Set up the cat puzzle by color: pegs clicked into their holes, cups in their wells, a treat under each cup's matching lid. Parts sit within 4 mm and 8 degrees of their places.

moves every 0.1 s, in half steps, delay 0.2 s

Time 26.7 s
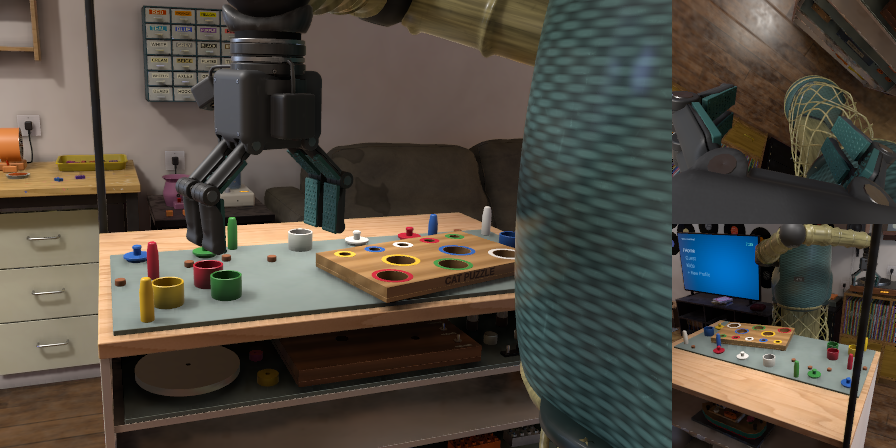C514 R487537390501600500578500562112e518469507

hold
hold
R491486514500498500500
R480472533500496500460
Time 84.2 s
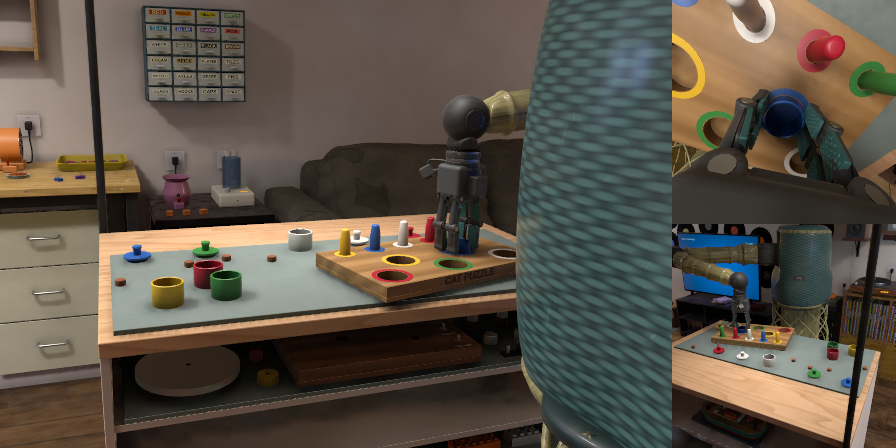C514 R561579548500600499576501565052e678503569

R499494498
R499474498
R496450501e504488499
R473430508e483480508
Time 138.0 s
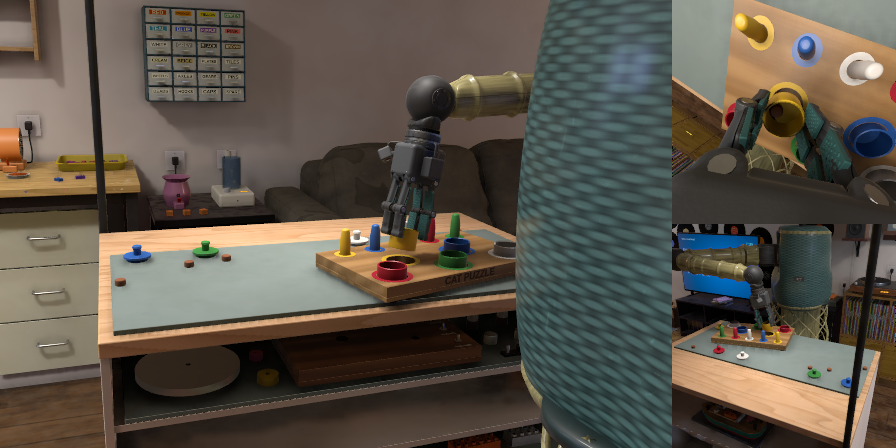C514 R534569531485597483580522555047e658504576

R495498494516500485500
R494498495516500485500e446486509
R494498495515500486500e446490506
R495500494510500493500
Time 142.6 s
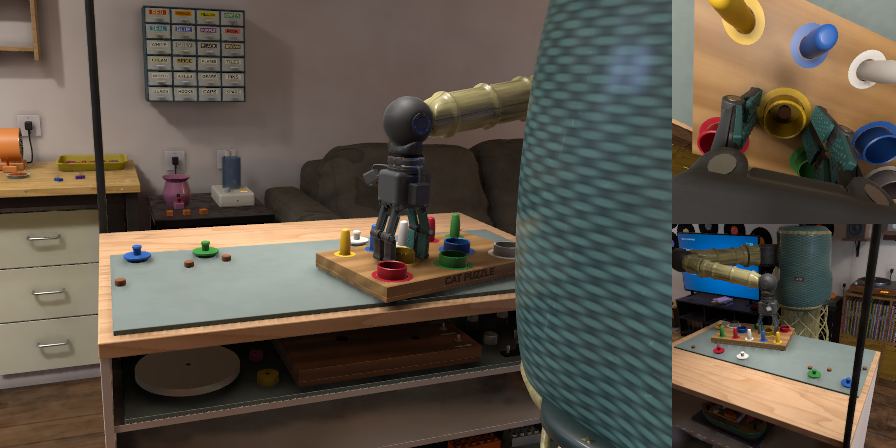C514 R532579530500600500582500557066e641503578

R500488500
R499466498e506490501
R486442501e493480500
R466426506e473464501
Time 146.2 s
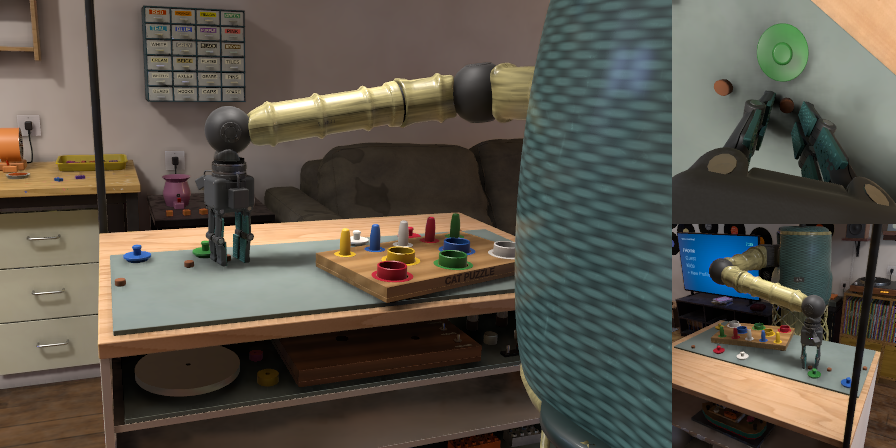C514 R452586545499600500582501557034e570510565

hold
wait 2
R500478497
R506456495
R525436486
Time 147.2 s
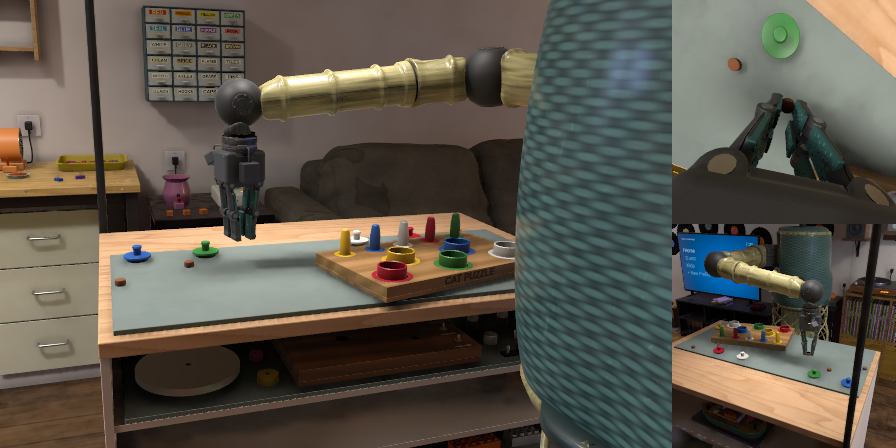C514 R459572541499600500582501557017e575502567

R589486452
R589492452
R591498451e561498517
R592502452e559506515
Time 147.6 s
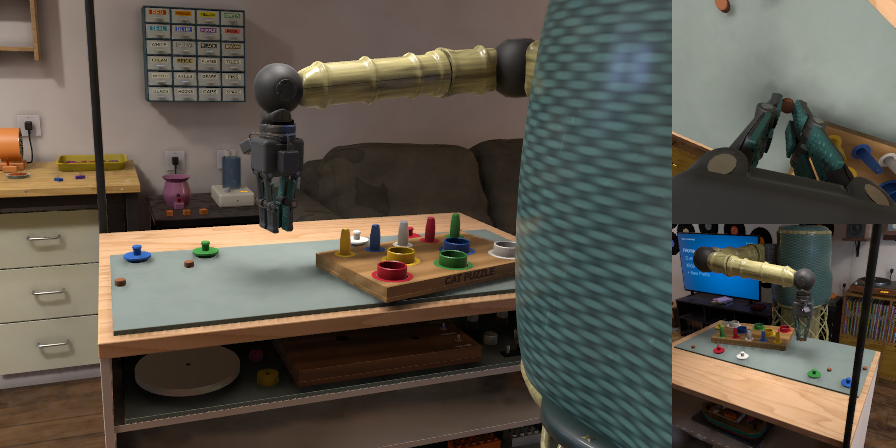C514 R478567531499600500582501557017e589498573

R592502452e561502514
R589500452e557498512
R591502451e555498509
R588502450e550500507
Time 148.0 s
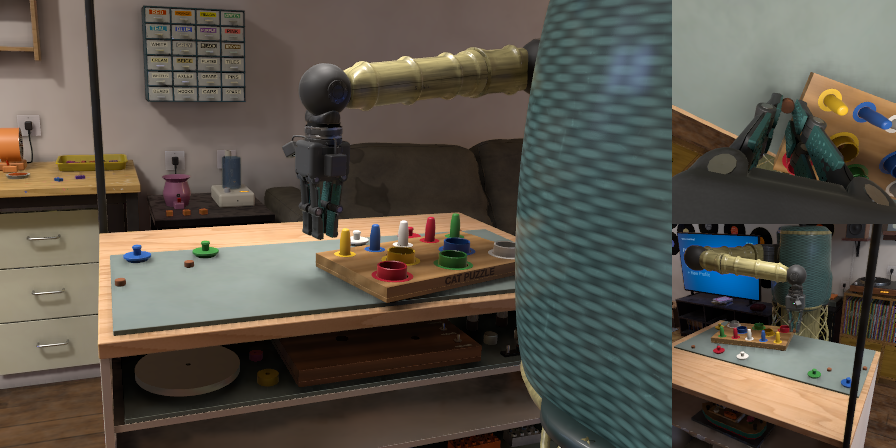C514 R498567520499600500582501557017e603497576

R588506450e550504507
R583506454e546502505
R577512459e544506504
R557516469e528510501
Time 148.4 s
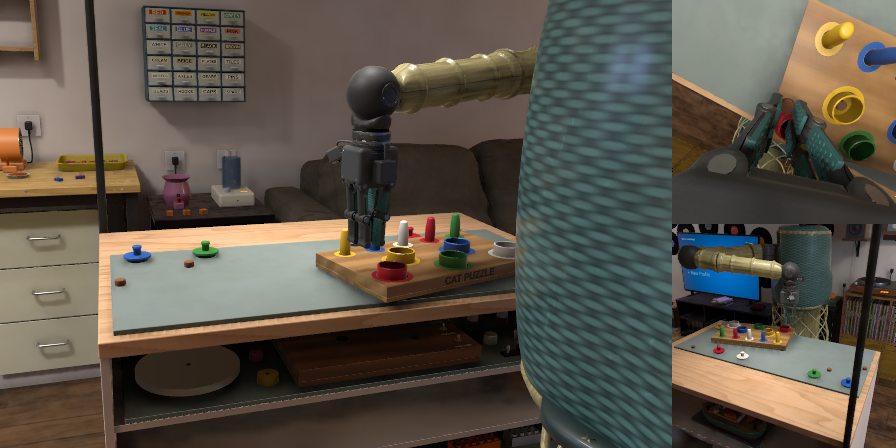C514 R518567510499600500582501557017e615497578

R534516482
R514510492
hold
hold
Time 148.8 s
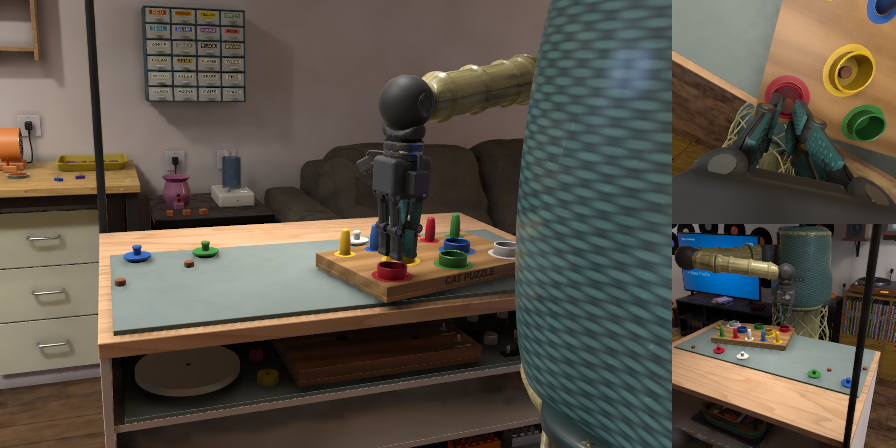C514 R529570504499600500582501557017e623499579

hold
hold
hold
R502508499
R502518499
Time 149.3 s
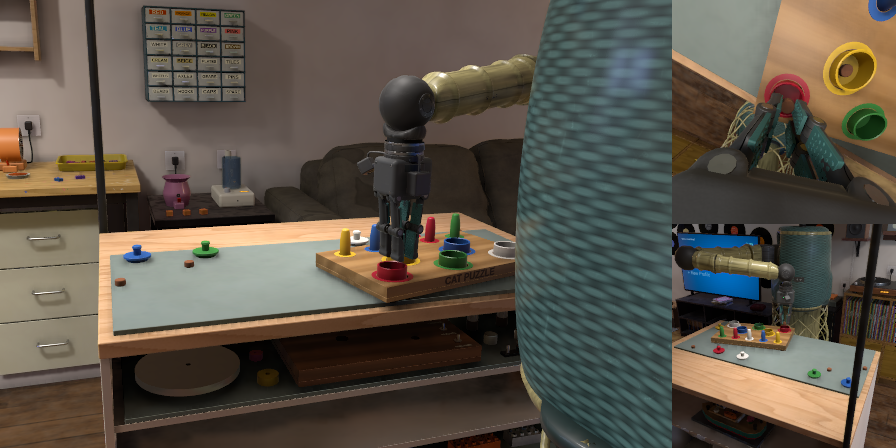C514 R529570504499600500582501557017e623499579

R502518499
R500514500
R500508500
R500504500500500500526
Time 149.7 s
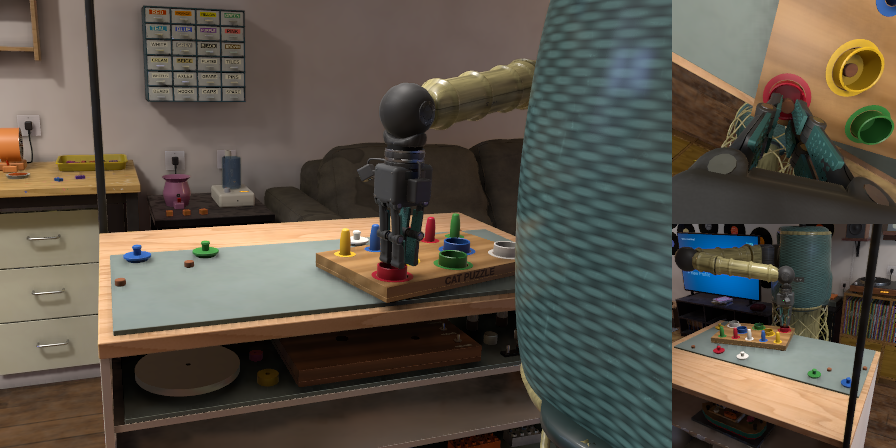C514 R529573504499600500582501557017e623500579

hold
hold
hold
hold
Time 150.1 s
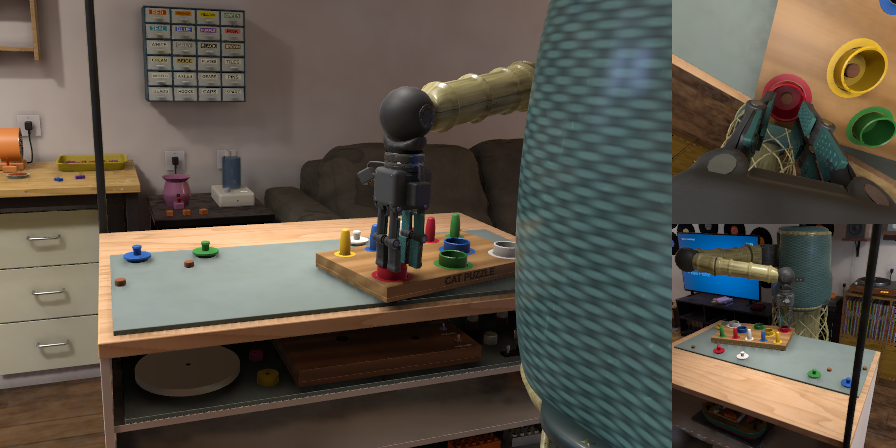C514 R529574504499600499582501557041e623501579

hold
R490484503
R473468508500498500491
R443468518500496500500e461484495
R418478531500494500500e445496494
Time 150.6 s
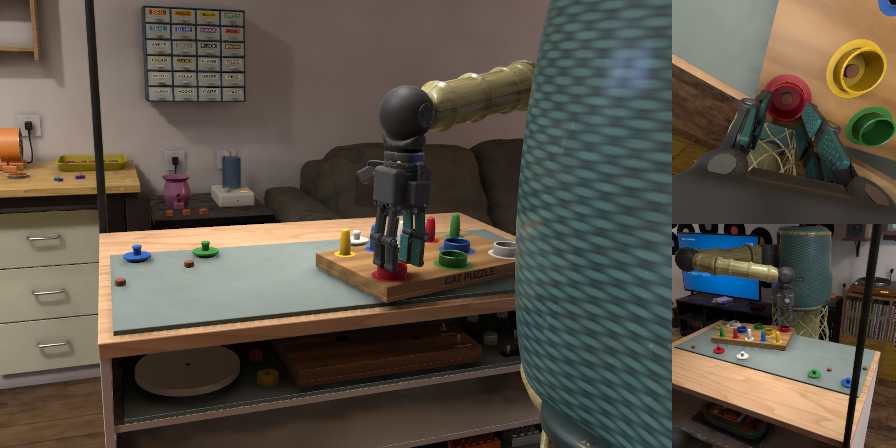C514 R528573505499600500582501557043e622500579

R406488535500494500500e437498493
R404494536500494500500e435496492
R404496533500494500500e433500488
R404498533501494502500e435504487
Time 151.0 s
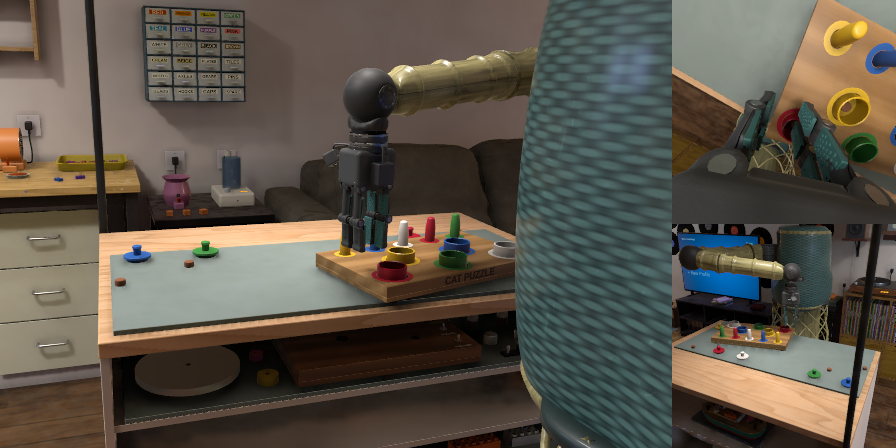C514 R512568510500600499580501560034e611497578

R403500534501494502500e432500484
R403500534501494502500e434502483
R403500534501494502500e433508481
R403500534501494502500
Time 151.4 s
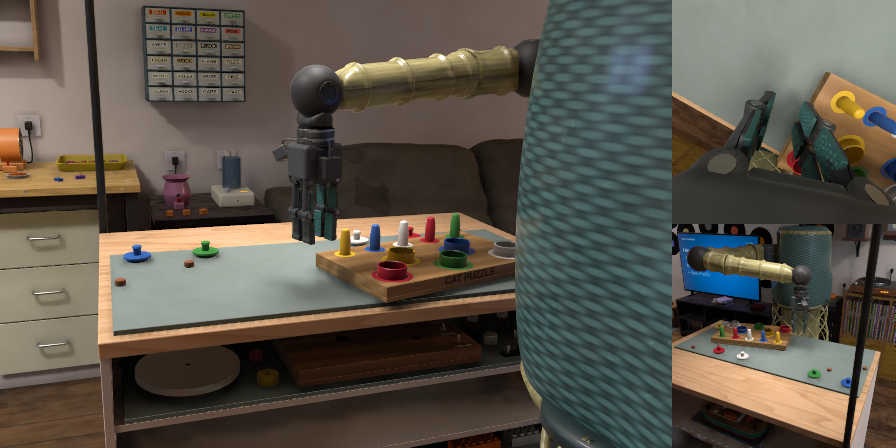C514 R491567518500600499577500564034e596497575

R403502534501494502500
R403502534501494502500
R404502536502494503500
R403504534502494503500e425512464
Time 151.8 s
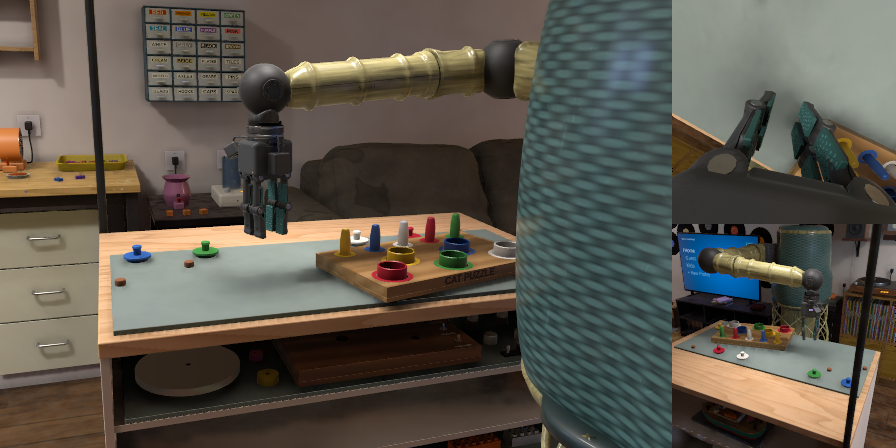C514 R469567526501600499574500568034e581498569

R403512534501494502500e428518462
R406520535501494502500e424518457
R416534532502494503500e431524460
R433548524504494502500
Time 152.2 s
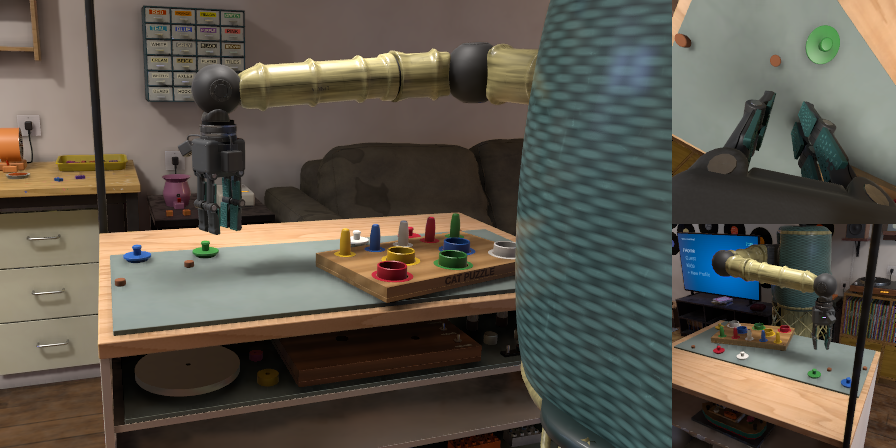C514 R448568533501600498570501571034e564501562

R459544516501494502500
R482538506501496502500
R495520504
hold
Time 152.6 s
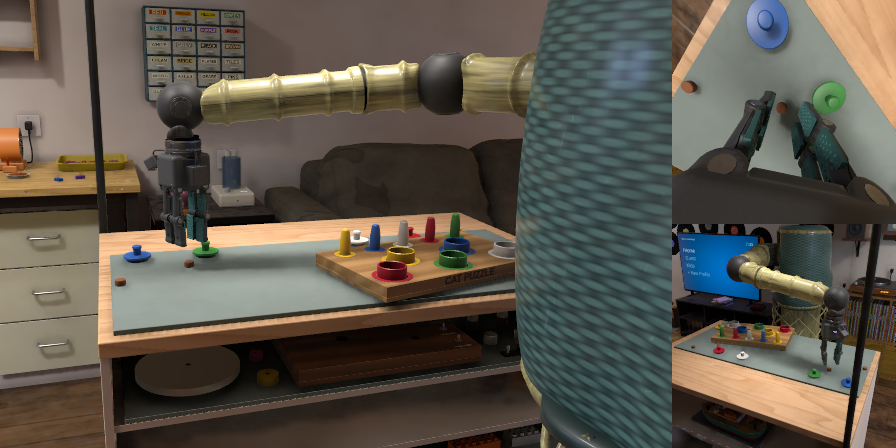C514 R433577538501600499567501574034e552506553

hold
hold
R498510501
R498522501
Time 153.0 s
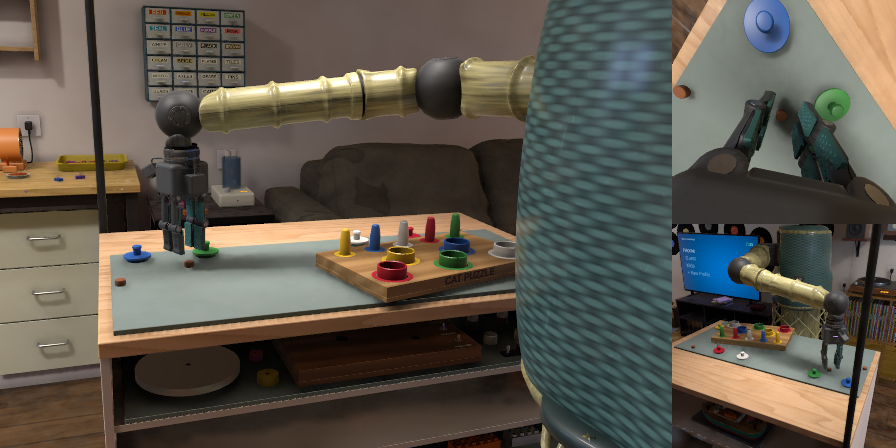C514 R432579539500600499566501575034e551508553

R500528500
R501528502
R501518502
R500510500
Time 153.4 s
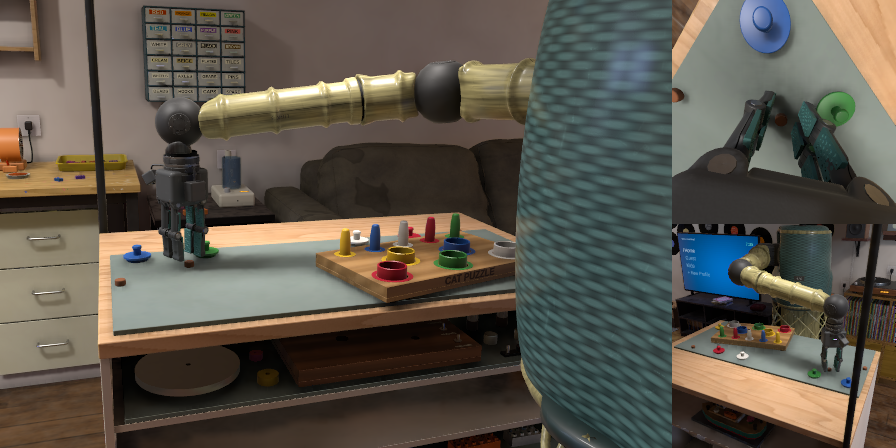C514 R432583539500600499566501575034e551510553

hold
hold
R499498498500500500480
hold
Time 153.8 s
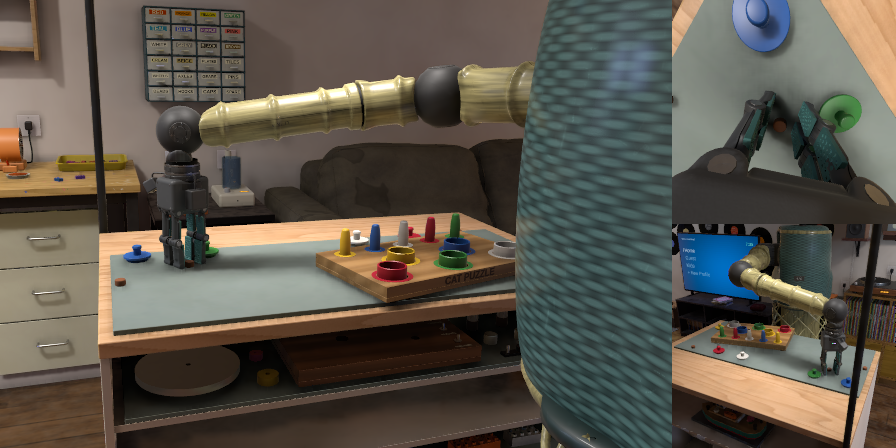C514 R432586539500600499567501575034e551511553

hold
hold
hold
hold
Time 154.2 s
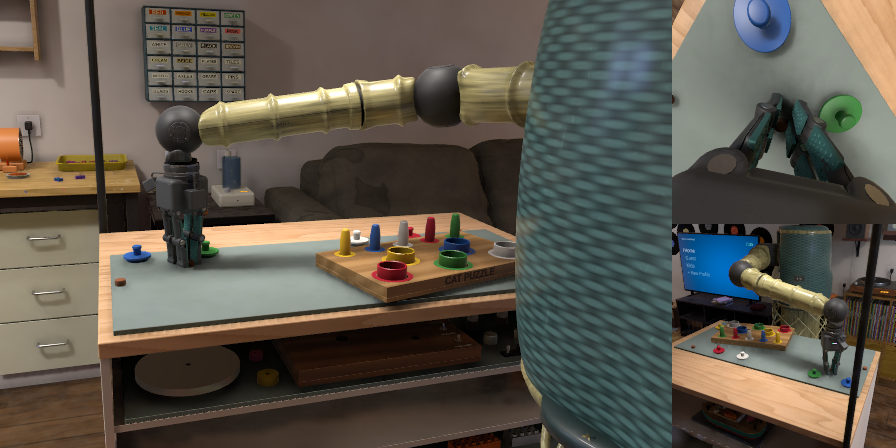C514 R432586539500600499567501575017e551511553

R502478499
R506450498
R520424497
R542414496
R565422496
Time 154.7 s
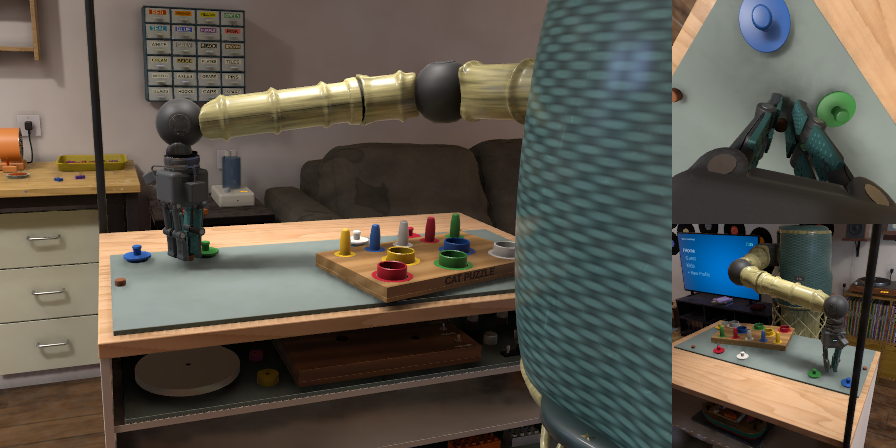C514 R432581539500600500567501575017e551508553

R582440492e571470544
R594462491
R601476490
R607486491
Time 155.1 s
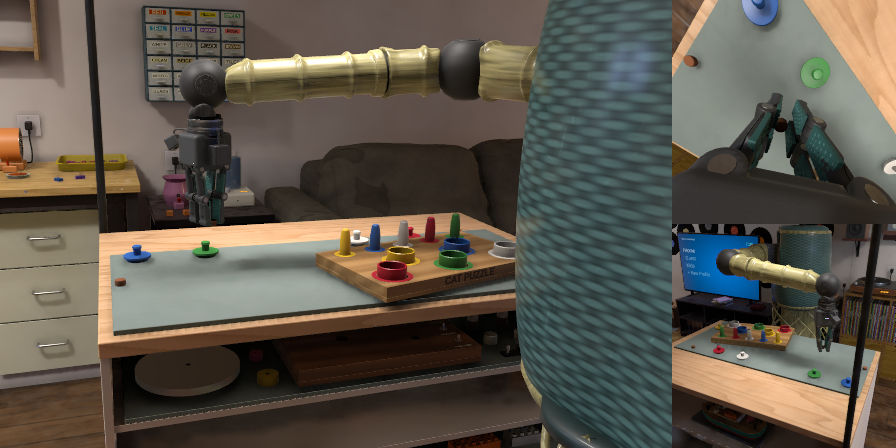C514 R446565538499600500566500575017e564499561

R608496490
R608500490
R608502490e590504529
R608502490e589506525
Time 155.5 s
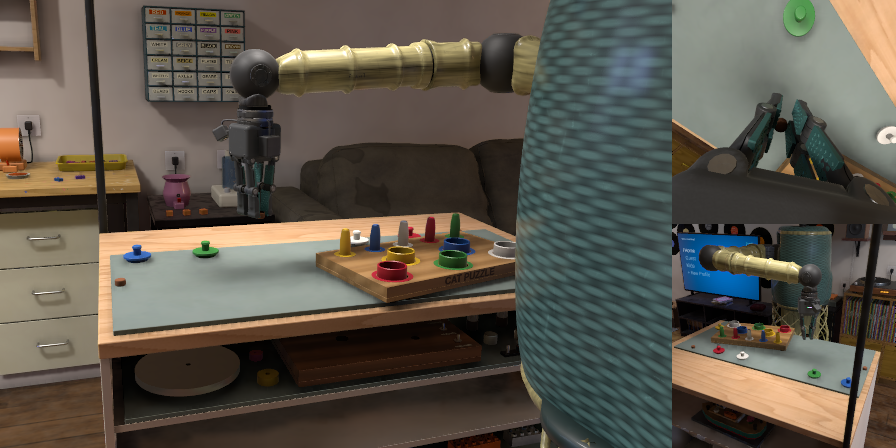C514 R468561536499600500566501575017e584495571

R608502490e591502521
R605500490e591500516
R605500490e597502514
R605502490
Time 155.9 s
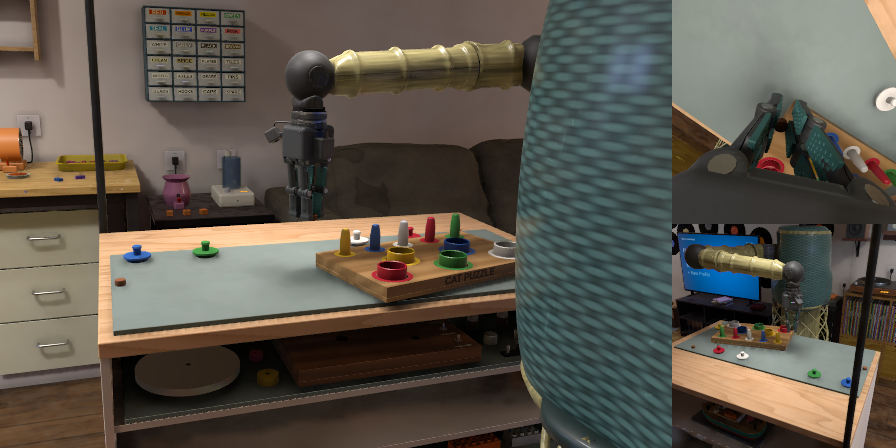C514 R492561534499600500566501575017e605495576

R607502488
R608502490
R608504490
R607506488e606510494
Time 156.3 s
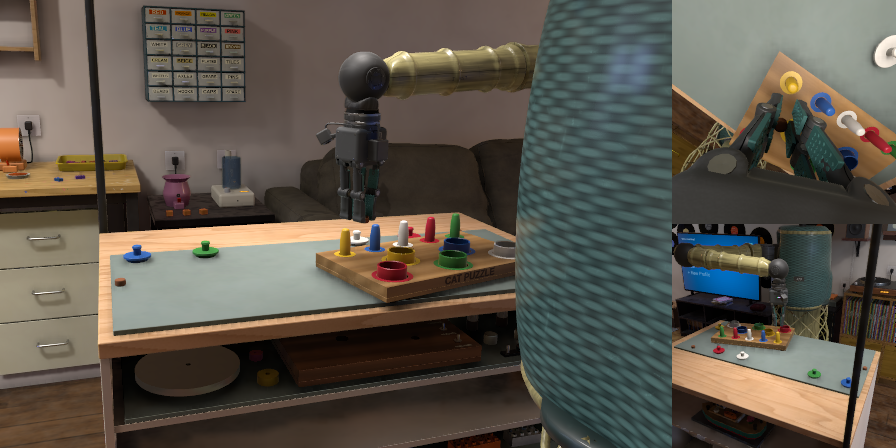C514 R515561531499600500566501575017e626495579

R605512490e601516488
R598522490e596514484
R587530491e588518483
R559534495
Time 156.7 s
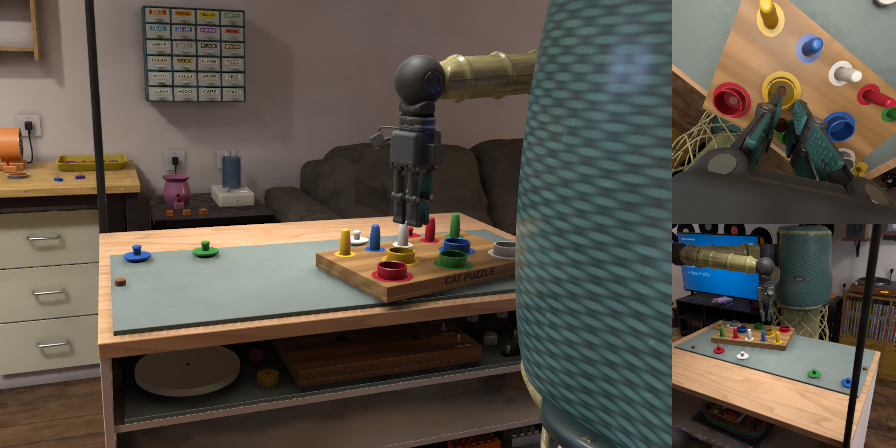C514 R539563529499600500566501575017e650497577

R530532497
R510520497
hold
hold
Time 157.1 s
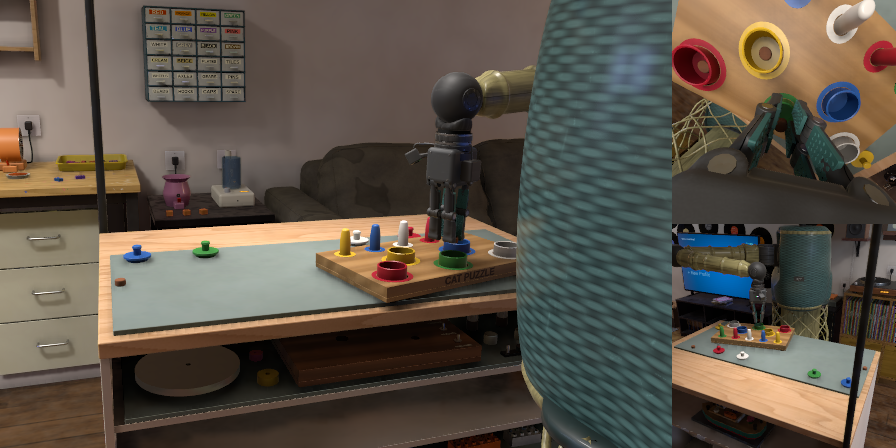C514 R552569528499600499566501575017e663500574

hold
hold
hold
R499508498
R499518498
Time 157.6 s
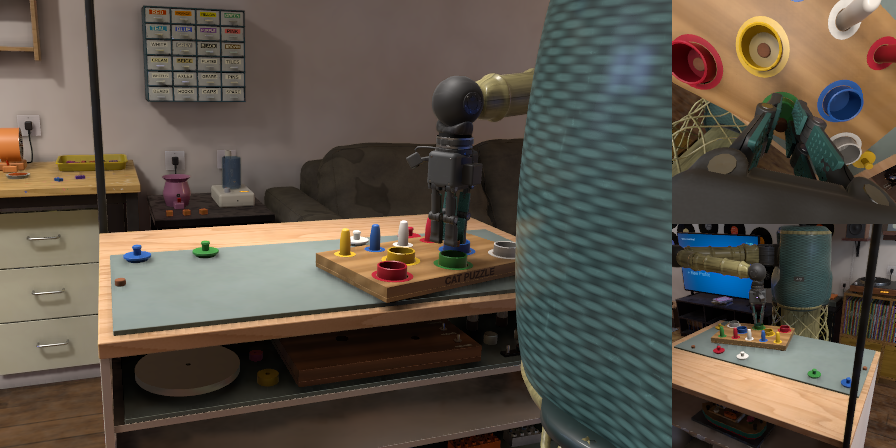C514 R553570528500600499567501575017e664500574

R500518500
R500514500
hold
R499502498500500500526
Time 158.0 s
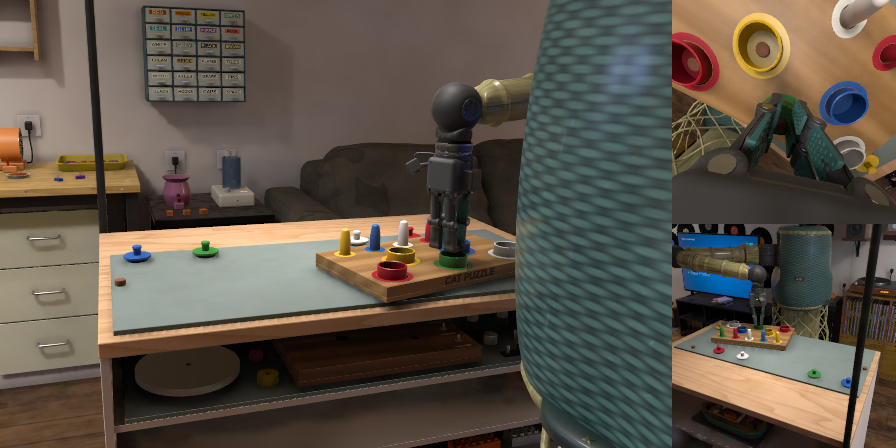C514 R553573528500600499567500575017e663502574

hold
hold
hold
hold
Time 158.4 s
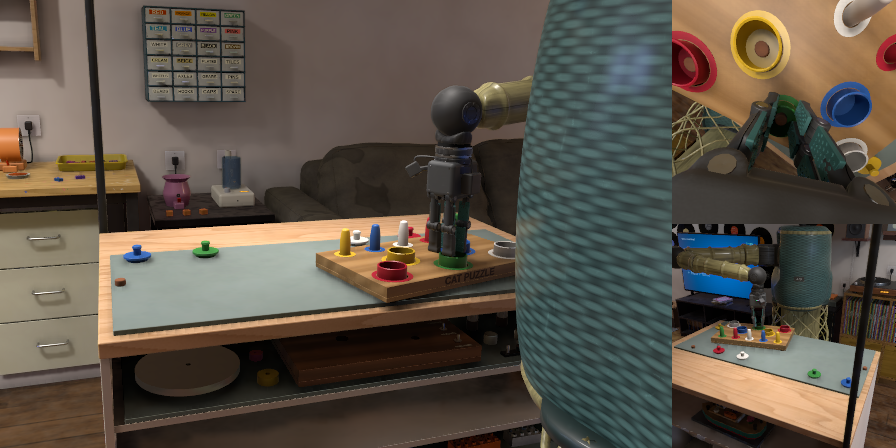C514 R553574528500600499567501575035e663502574

hold
R510486490500500500523
R519474483
R515478486
hold
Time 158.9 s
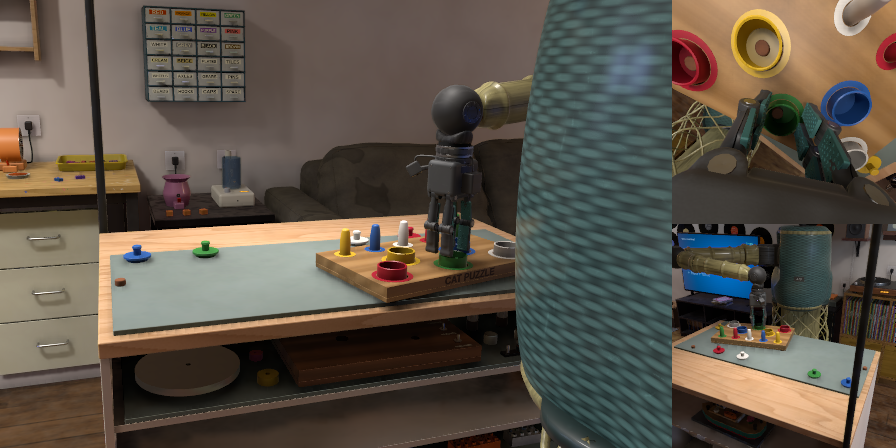C514 R554573527500600499567501575049e664501574

hold
hold
hold
hold
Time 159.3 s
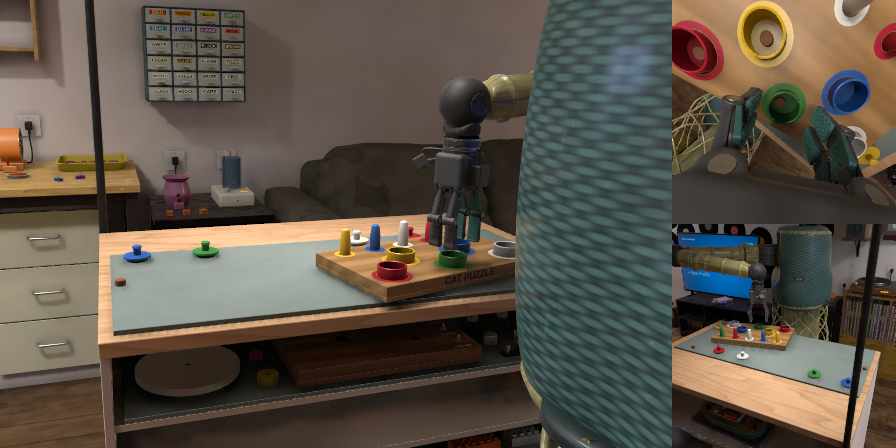C514 R555570525500600499566501575066e665500574

R500500500
hold
R499500498
R499502498
R497512500
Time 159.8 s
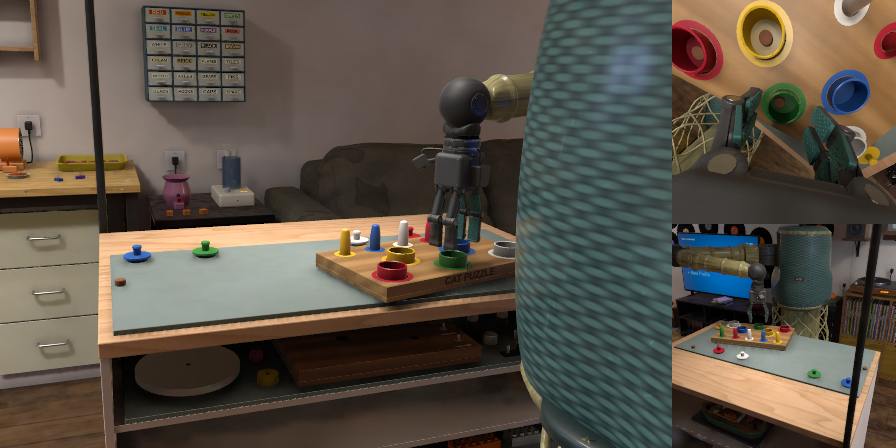C514 R556570525500600499567501575066e665500574

R498524501e501518502
R500530500
R500532500
R499522498
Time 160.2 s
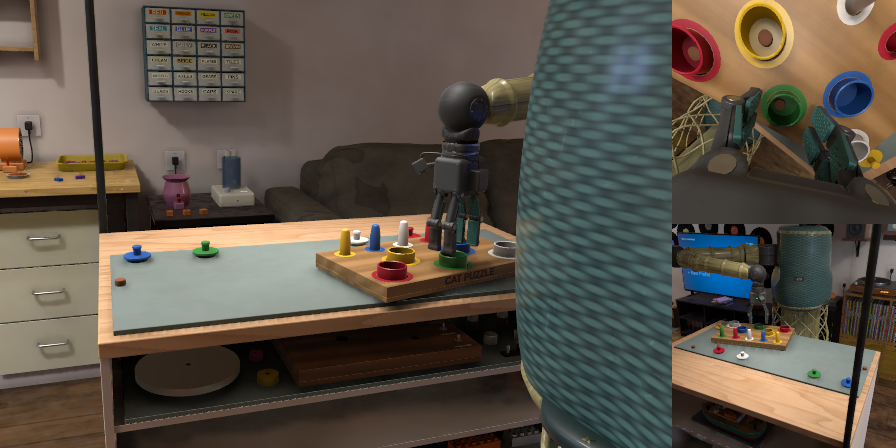C514 R555573526500600499567501575066e665502574

R499512498
hold
hold
R499498498500500500472
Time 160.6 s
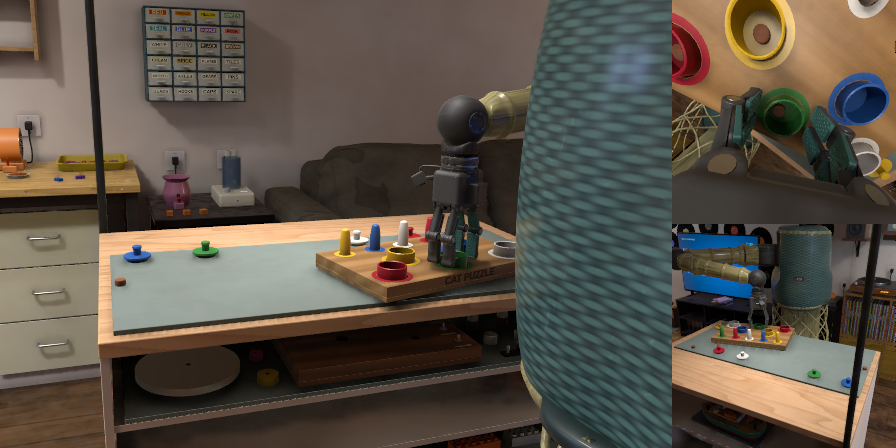C514 R555578526500600499567501575066e664504574

hold
R500500500
hold
hold
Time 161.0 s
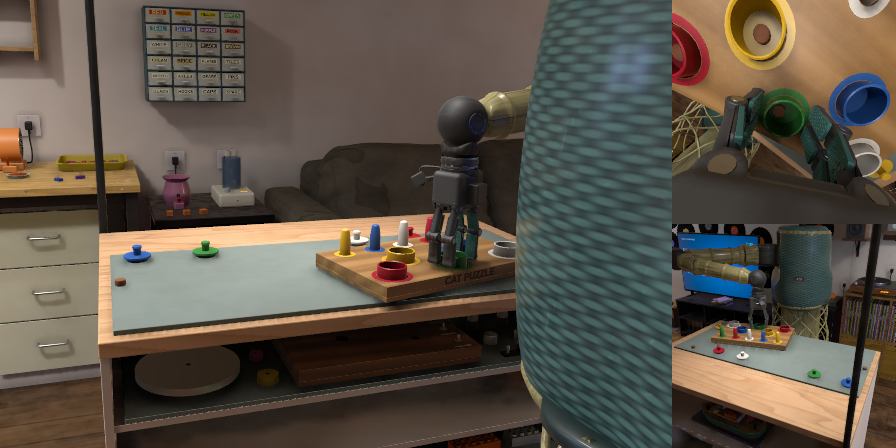C514 R555578526500600499567501575052e664504574

hold
R500482497
R500462497
R502452499
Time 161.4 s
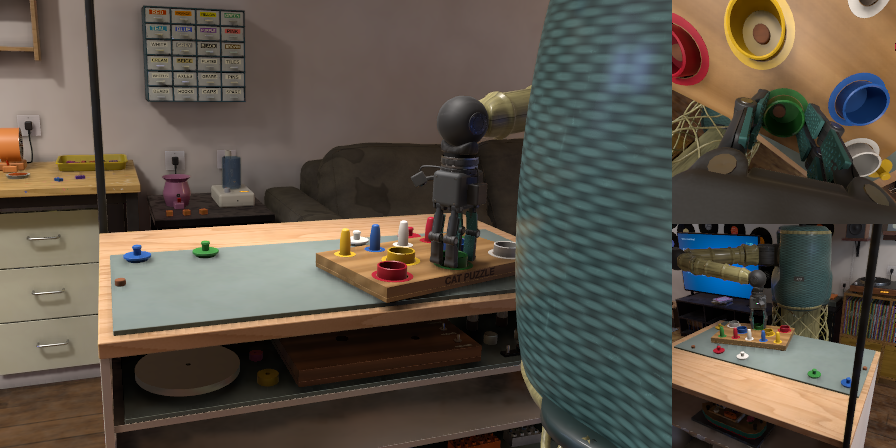C514 R555578526500600499567501575048e664504574

R500456500e503488498
R499474498e503492500
Re497498500
hold
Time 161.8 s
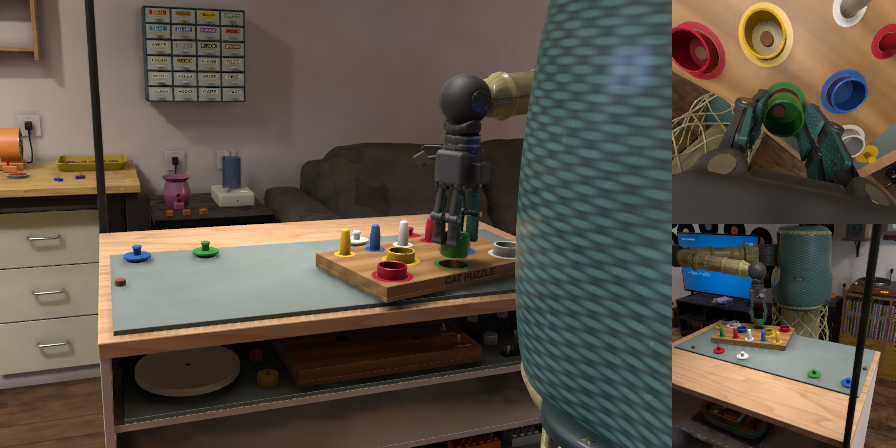C514 R556569525500600499567501575048e666500573

hold
hold
R500500500
R501500502497500502500
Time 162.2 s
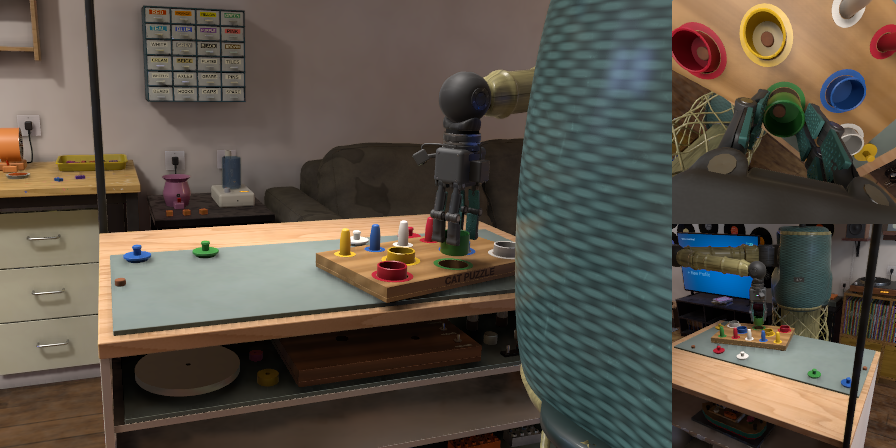C514 R555568525500600499567501575048e665500574

R502500503489500509500
R505500506481500512500
R503500508480500513500
R502500506481500512500
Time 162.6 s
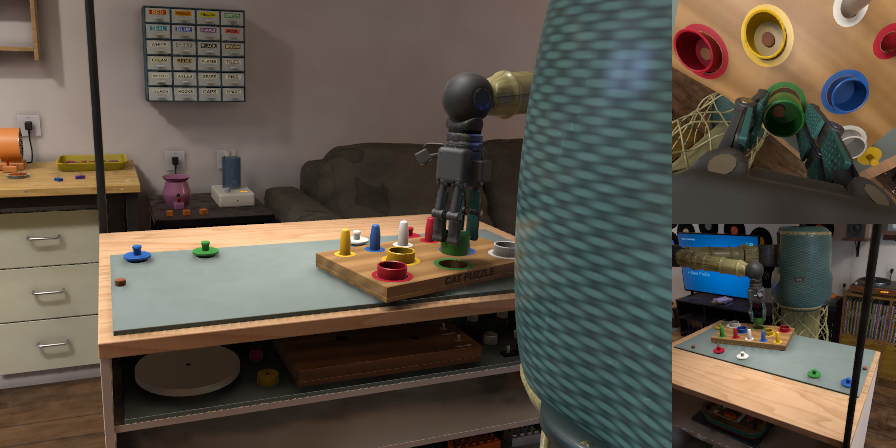C514 R556568526496600493566507574048e669501572

R504502505483500511500
R502500503487500510500
hold
R499500498503500498500
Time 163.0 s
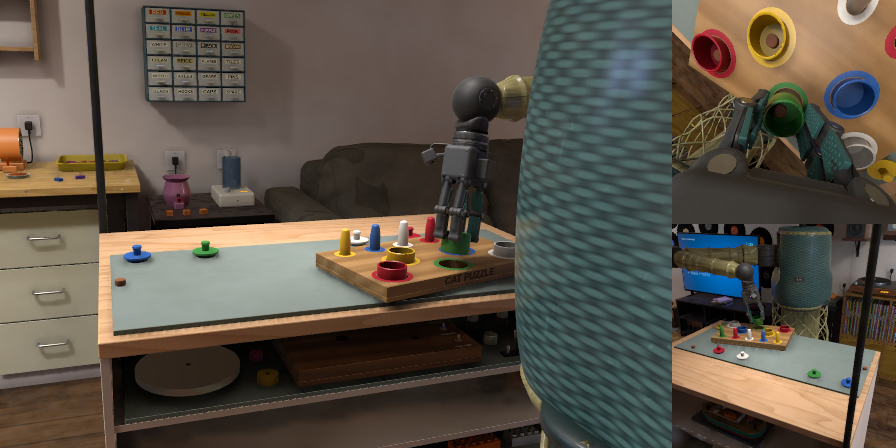C514 R557569527488597480565523572048e679503569

R496500495510500493500
R497498492515500491500
R497496492519500488500
R495498494520500487500
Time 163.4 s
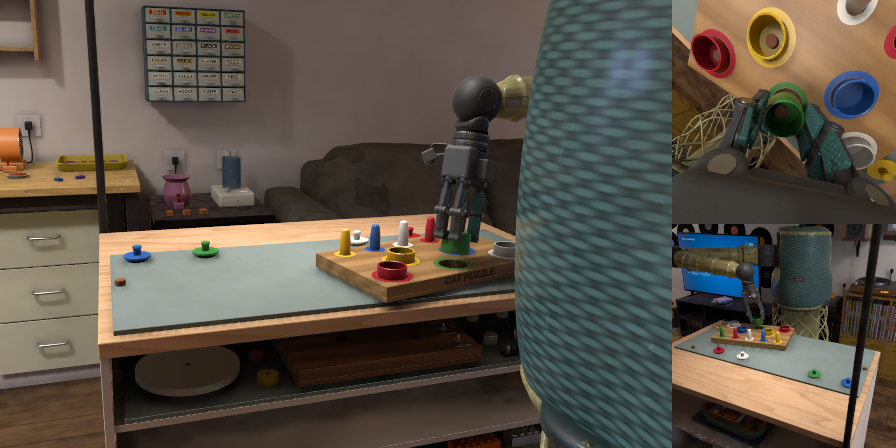C514 R556569527490598483566520573048e679503569

R494498492520500487500
R495498494515500491500e454494513
R498500497508500494500e476502508
hold
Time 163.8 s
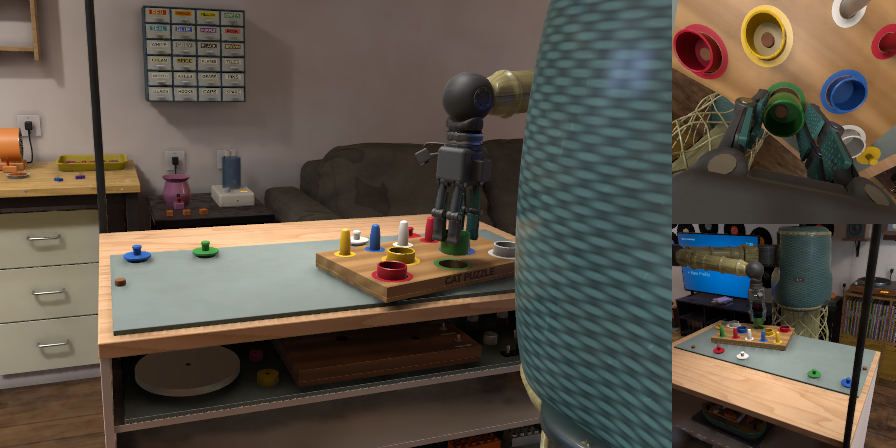C514 R556568526498600498567503575048e668500573

hold
R499500498
R500498500495500504500
R502500503486500508500
